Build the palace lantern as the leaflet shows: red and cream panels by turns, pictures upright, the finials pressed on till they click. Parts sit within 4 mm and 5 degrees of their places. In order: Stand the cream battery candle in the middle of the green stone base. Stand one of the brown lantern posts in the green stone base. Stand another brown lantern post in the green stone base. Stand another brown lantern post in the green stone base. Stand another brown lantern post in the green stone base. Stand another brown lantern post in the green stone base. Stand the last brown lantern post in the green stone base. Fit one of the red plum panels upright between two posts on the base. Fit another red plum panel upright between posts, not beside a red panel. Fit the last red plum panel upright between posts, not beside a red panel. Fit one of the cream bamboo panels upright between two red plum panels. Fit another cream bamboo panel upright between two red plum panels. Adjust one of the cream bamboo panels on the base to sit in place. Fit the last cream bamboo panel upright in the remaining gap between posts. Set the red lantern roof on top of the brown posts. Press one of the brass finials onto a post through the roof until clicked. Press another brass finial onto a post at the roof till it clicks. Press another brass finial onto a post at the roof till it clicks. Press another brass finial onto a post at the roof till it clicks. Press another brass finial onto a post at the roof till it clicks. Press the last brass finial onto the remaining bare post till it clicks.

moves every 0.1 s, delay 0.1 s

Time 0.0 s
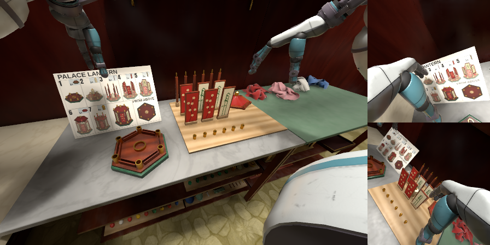C539 R582539366500600500436500577119t521486652i530630654m506630655e661562293 L423534364500600499565500424119t522514652i530370654m506370654e381515251 E460539

hold
R499500500 L499500499
R497500501 L497500498 B500500498
R494500502500499500500 L494500497500499500500 B499500496
R491500504500498500500 L491500496500498500500 B499500493
R488500504500498500500 L489500495500498500500 B498500491
R486500505500498500500 L486500494500498500500 B498500489
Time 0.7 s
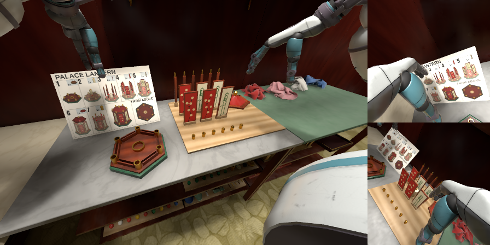C539 R580539367500600499435501576119t521486652i530630654m506630655e660561295 L421534363500600499566500425119t522514652i530370654m506370654e380516249 E460539

R483500506500498500500 L484500492500498500500 B498500488
R481500506500497500500 L482500490500497500500 B498500486
R478500507500497500500 L479501489500497500500 B497500484
R476500507500496501500 L478500489500497500500e490499485 B497500483
R475500507500496501500 L477499487500496500500e490498485 B497500481
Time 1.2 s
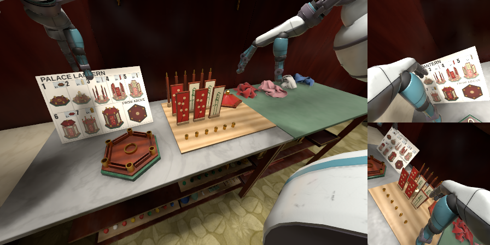C539 R570539370501600499431501573119t521486652i530630654m506630655e658557301 L412534358500600500569500428119t522514652i530370654m506370654e376517244 E460539

R473500508501496500500 L475499485500496500500e489500483 B497500480
R471500508501496500500 L473501484500496500500e488502483 B496500479
R469500507500496500500 L472500483500495500500e489501483 B496500478
R469500507500496500500 L473500482500495500500e489501481 B496500477
R468500507500495501500 L473500481499495500500 B496500477
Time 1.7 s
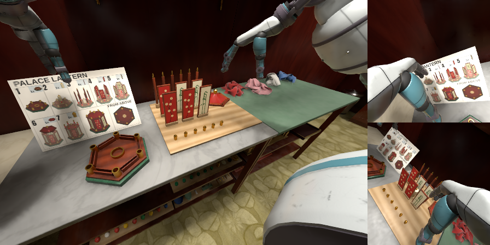C539 R555539374501600499426501567119t521486652i530630654m506630655e653550310 L398534350500600500575500433119t522514652i530370654m506370654e369518234 E460539

R467500506500495501500 L472500481499495500500 B496500476
R466500506501495501500 L471500480500495500500 B496500476
R466500505501495500500 L472500479500496500500 B496500476
R467500504500495500500 L473500479500496500500e490499477 B496500476
R468499503500496501500 L474500479500495500500 B496501476
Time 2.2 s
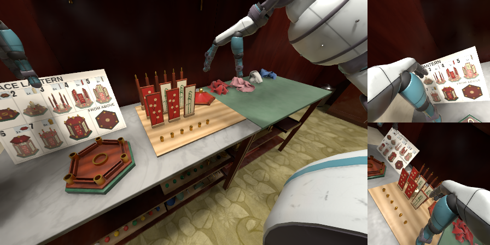C539 R537539378501600500420501560119t521486652i530630654m506630655e646542321 L383534339500600500580500440119t522514652i530370654m506370654e363520223 E460539

R469500503500496501500 L475499479500495500500 B496501477
R469500502500496500500 L477500480499496500500 B496500478
R470500502500496500500 L477500480499496500500 B497500479
R472501502501496501500 L479500481500496500500 B497500480
R474500501501496501500 L481500482500496500500e494499481 B497500482
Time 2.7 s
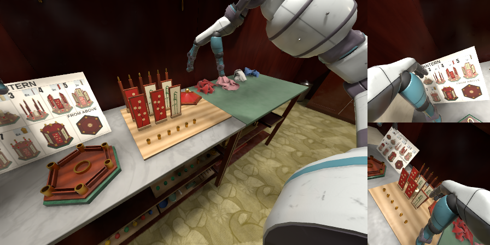C539 R520539379501600499415501553119t521486652i530630654m506630655e637534330 L369534328500600499585499447119t522514652i530370654m506370654e359521211 E460539

R476499500500496500500 L482500483500496500500 B497500483
R479500500500497500500 L484499484500497501500 B497500484
R480501500500497500500 L486501486500498500500 B497500486
R483500500 L489500488500498500500 B498500488
R486500500500498501500 L490500490500498500500 B499500490
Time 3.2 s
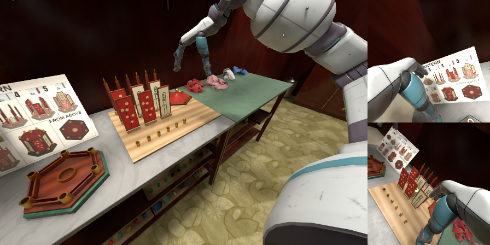C539 R507539379501600500412501547119t521486652i530630654m506630655e630529336 L360534319500600500588500453119t522514652i530370654m506370654e356522202 E460539

R488500500 L492500492500498500500 B499500492
R491500500500499500500 L494500494 B499500494
R495500500e495500504 L496500496499499500500 B499500496
R498500499e498503502 L498500497
hold
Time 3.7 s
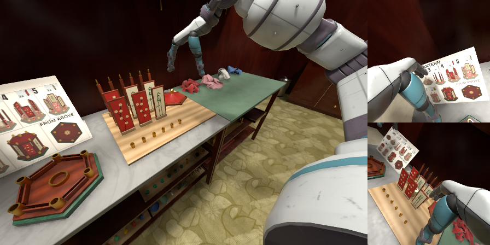C539 R502539379501600499411501545119t521486652i530630654m506630655e626527339 L356534315500600499589499455119t522514652i530370654m506370654e356522199 E460539

hold
hold
hold
E504500
E523500
E555500
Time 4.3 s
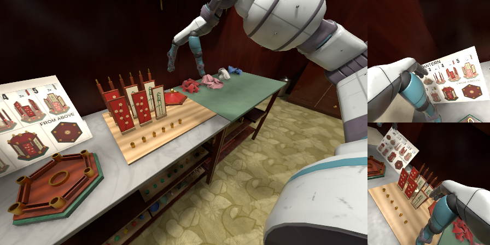C539 R503539379500600499411501546119t521486652i530630654m506630655e627527338 L357534316500600499589499454119t522514652i530370654m506370654e355522200 E461539

E588500
E610500
E614500
E599500
E567500
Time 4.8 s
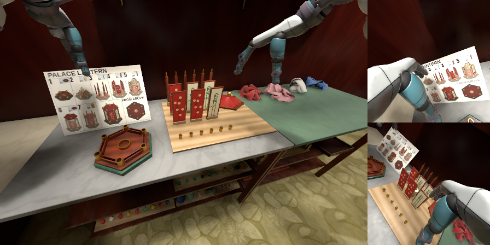C539 R574539360500600499443501582119t521486652i530630654m506630655e665527265 L416534372500600499557499418119t522514652i530370654m506370654e360522271 E489539

hold
hold
hold
hold
hold
hold
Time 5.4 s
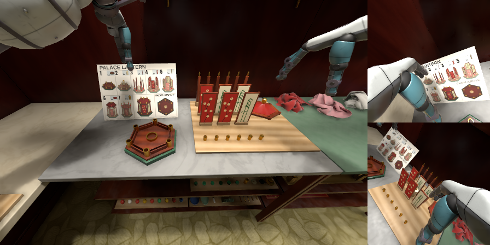C539 R596539345500600499459501591119t521486652i530630654m506630655e669527236 L443534385500600499542499409119t522514652i530370654m506370654e370522294 E499539

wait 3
R501499500
R502499500
R503499499
R503499499500500499500
R504498499
R505498499
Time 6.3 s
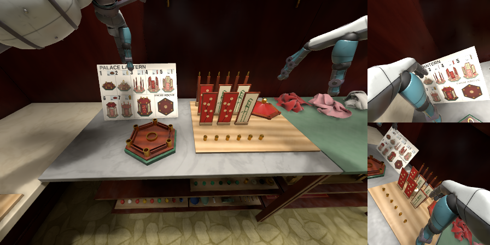C539 R598539345501600499458501591119t521486652i530630654m506630655e669527236 L443534385500600499542499409119t522514652i530370654m506370654e370522294 E499539

R506498498
R506497498501501499500
R507497498e501497493
R507497498
R508496498500500499500
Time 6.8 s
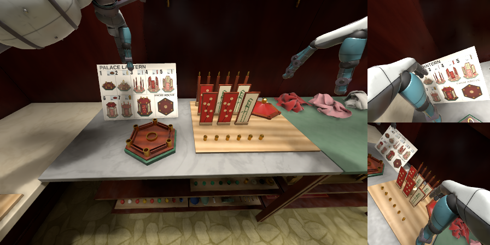C539 R601537344502600500459500591119t521486652i530630654m506630655e670527233 L443534385500600499542499409119t522514652i530370654m506370654e370522294 E499539

R509497498500500498500
R509496498501500499500
R510495497501500499500e501498493
R511495497
R511495497501500499500
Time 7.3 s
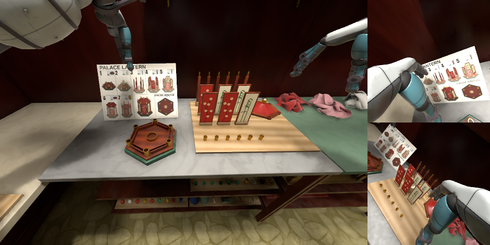C539 R606535342504600501459500591119t521486652i530630654m506630655e670527231 L443534385500600499542499409119t522514652i530370654m506370654e370522294 E499539

R511497497
R511496496500500499500
R512496496500500498500e501500493
R512495495e501498492
R512494495501500499500e501500492
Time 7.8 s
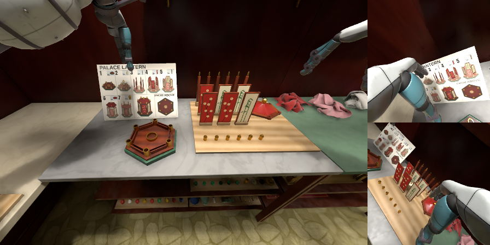C539 R613533340506600502459500591119t521486652i530630654m506630655e671527227 L443534385500600499542499409119t522514652i530370654m506370654e370522294 E499539

R512496495e501501493
R513497495501500499500
R514496495
R514496495
R513496495
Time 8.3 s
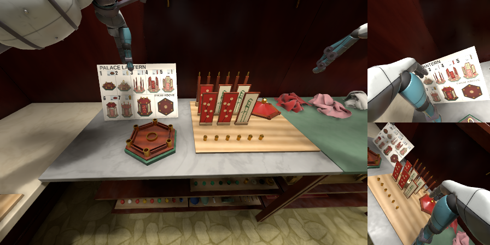C539 R620530338507600504459499591119t521486652i530630654m506630655e672529223 L443534385500600499542499409119t522514652i530370654m506370654e370522294 E499539

R512497495501499499500
R512497495
R513497495
R512498495501499500500
R512498495
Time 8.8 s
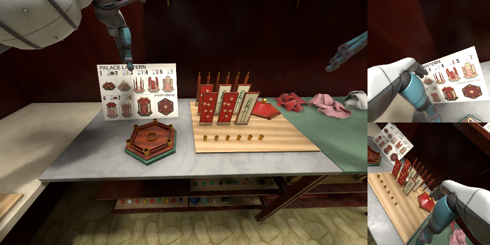C539 R627529335507600505458498591119t521486652i530630654m506630655e672532221 L443534385500600499542499409119t522514652i530370654m506370654e370522294 E499539

R512498495501499500500
R511498495500498499500
R510499495500498499500
R510499496501498500500
R510499497501498501500e501506497
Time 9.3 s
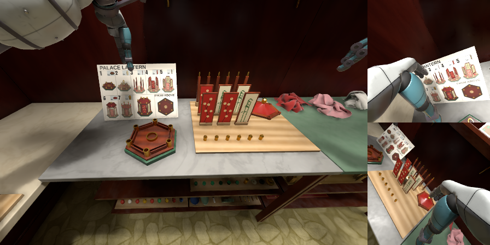C539 R633528333508599507455497589119t521486652i530630654m506630655e673536218 L443534385500600499542499409119t522514652i530370654m506370654e370522294 E499539

R509500497501498500500e501506498
R507500497501497500500e501505498
R506500498501497500500e501504499
R506499498501497500500
R506500499501497500500e501503499
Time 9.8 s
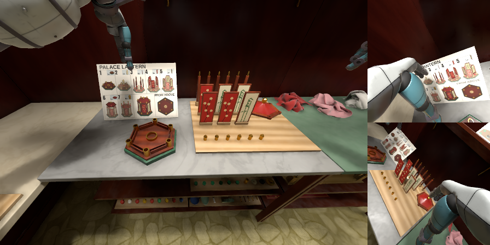C539 R637527331507599510451495587119t521486652i530630654m506630655e673538216 L443533384500600499542499409119t522514652i530370654m506370654e370522294 E499539

R505500500501496500500
R504500500500496500500
R503499500501496500500
R502499501501496500500
R501499501501496500500
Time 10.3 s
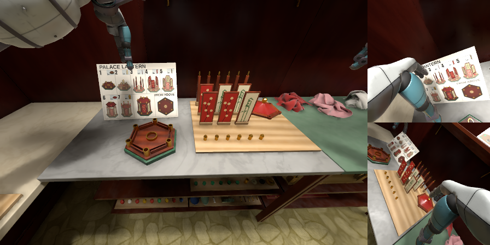C539 R639527331506599512444493583119t521486652i530630654m506630655e673539216 L443533384500600499542499409119t522514652i530370654m506370654e370522294 E499539

R500499502501496500500
R500499503502495500500
R499498503502495499500
R498497503501495499500
R497497504501495499500e500494503
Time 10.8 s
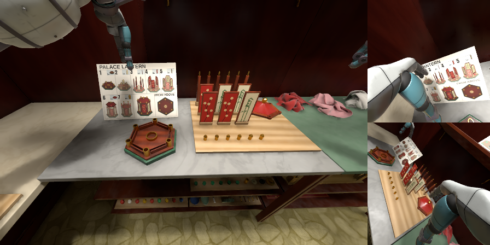C539 R639526332505599515437492577119t521486652i530630654m506630655e673538216 L443533384500600499542499409119t522514652i530370654m506370654e370522294 E499539

R496497504501495499500e499493502
R495497505501494499500e500493503
R494498506501494500500
R492500508501494500500
R489501510501493500500
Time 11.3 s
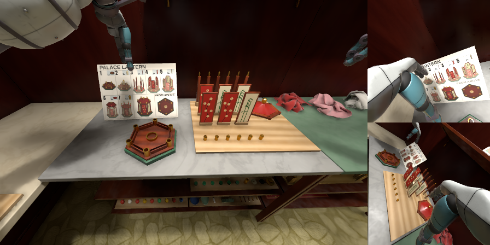C539 R636525335505598518429491570119t521486652i530630654m506630655e673535219 L443534385500600499542499409119t522514652i530370654m506370654e370522294 E499539

R486503512501492500500
R484505514500491501500
R481507516500491501500
R477508517500491501500
R474508518499490502500
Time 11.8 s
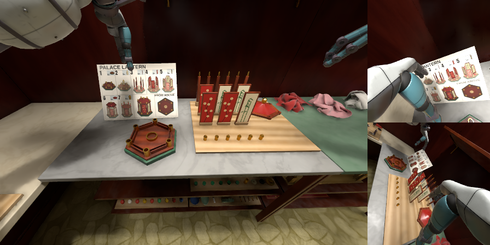C539 R627527343501598519419490558119t521486652i530630654m506630655e672529224 L443533385500600499542499409119t522514652i530370654m506370654e370522294 E499539

R472509519499489502500
R470509519499489501500
R469508518500490501500
R469506517500490501500
R469505516499490501500
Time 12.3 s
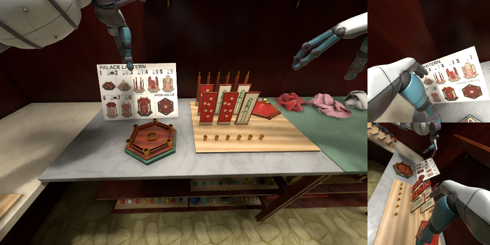C539 R611532353496599516409489541119t521486652i530630654m506630655e668518234 L443533385500600499542499409119t522514652i530370654m506370654e370522294 E499539

R469504515499490500500
R469503514500491500500
R469502513500491499500
R470501512500491499500
R471501511501492499500
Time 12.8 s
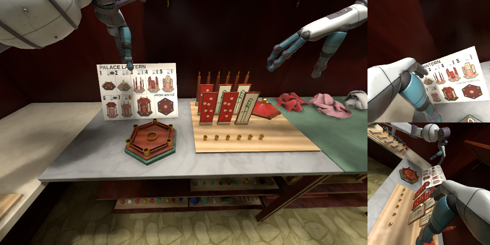C539 R594533360494599514403491524119t521486652i530630654m506630655e662509247 L443533385499600499542499409119t522514652i530370654m506370654e370522294 E499539

R472501510501492499500
R473501509500493499500
R474500509500493499500
R475500509501493499500
R476500508501494499500
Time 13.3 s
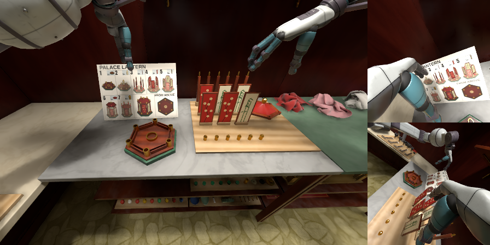C539 R579534366494599514401493510119t521486652i530630654m506630655e654502259 L443533385500600499542499409119t522514652i530370654m506370654e370522294 E499539

R478499507501495498500
R479499506500495498500
R480499506500495499500
R482500506501496499500
R484500505501496499500
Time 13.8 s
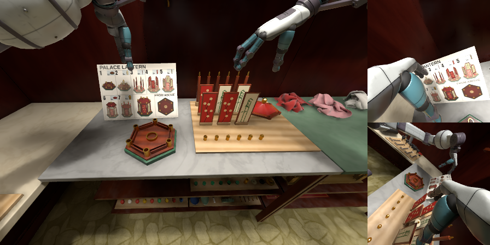C539 R568533369495599514400495500119t521486652i530630654m506630655e647497268 L443533385500600499542499409119t522514652i530370654m506370654e370522294 E499539

R486499503501496498500
R487499503501497498500
R488499503501498499500
R489500503500498499500
R491500502500498499500
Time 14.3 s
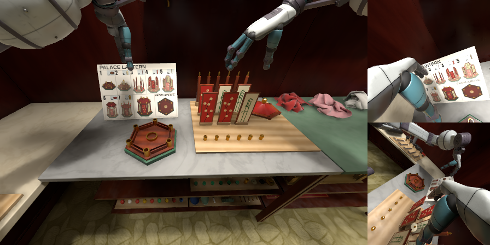C539 R561533371497599515400498494119t521486652i530630654m506630655e643494273 L443533385500600499542499409119t522514652i530370654m506370654e370522294 E499539

R493499502500498499500
R495499502
R495500501501499500500
R497500501501499500500
hold
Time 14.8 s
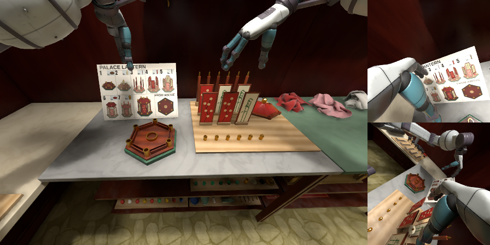C539 R557533372498599516400500491119t521486652i530630654m506630655e640493275 L443533385500600499542499409119t522514652i530370654m506370654e370522294 E499539

R499500500
hold
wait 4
Ri499500500m500494500
Ri496500500m500465495
Ri494500499m501435470
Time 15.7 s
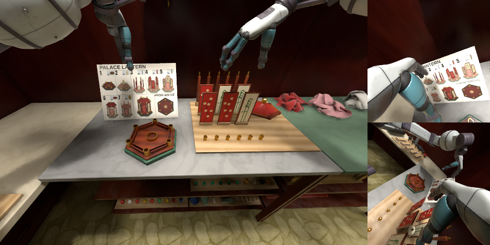C539 R557533372498599516400500491119t521486652i530630654m506629654e640493276 L443533385500600499542499409119t522514652i530370654m506370654e370522294 E499539

Ri493500499m502437449
Rm503463447
hold
hold
Rm500499496
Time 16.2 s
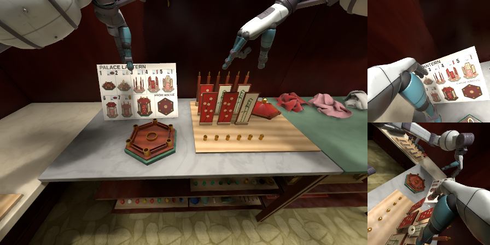C539 R557533372498599516400500491086t521486652i522630653m508555596e640493276 L443533385500600499542499409119t522514652i530370654m506370654e370522294 E499539

Ri500497501
R500498500t500503501i500489502m500500499 L496502498500501500500
R500495500t500507502i500486502 L490506494501503500500
Rt500510501i500486501 L484509491503508499500
R499500500t500511500i500489500 L480511489504512499500
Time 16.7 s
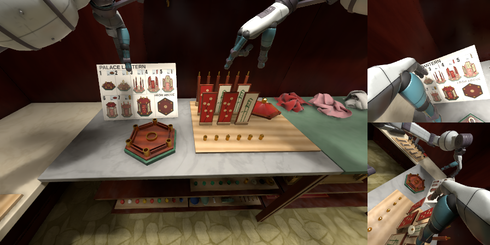C539 R557532372498599516400500491077t522489653i522619655m508554593e639493275 L441535383499600500540500408119t522514652i530370654m506370654e367523292 E499539

R499506501t500510500i500490500 L479512488505515499500
R500511502t500510500i500490500 L480511489505516499500
R502514503t500510500i500489500 L481511489505517499500
R502516505t500511500i500490500 L481511489505517498500e472514464
R502518507t500510500i500495500 L481512489505517498500e473512462
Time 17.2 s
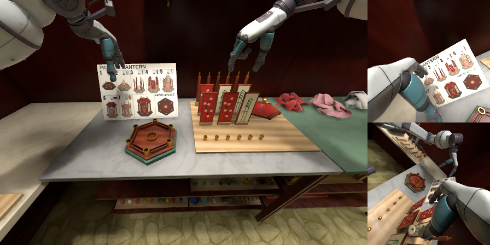C539 R557536373498599516400500491052t522506653i522602655m508554593e640494276 L431541378501600508514508401119t522514652i530370654m506370654e352532277 E499539

R502519510t500511500i500497500 L480512489505516498500
R502519512t500501500i500496500 L478512488505516498500
R503520513t500509499i501486498m500500497 L477513487505517498500
R503520513t499500500i499500500m500500501 L476514486505517498500
R503519513t499504500i499504500m500500501 L476514486505517498500
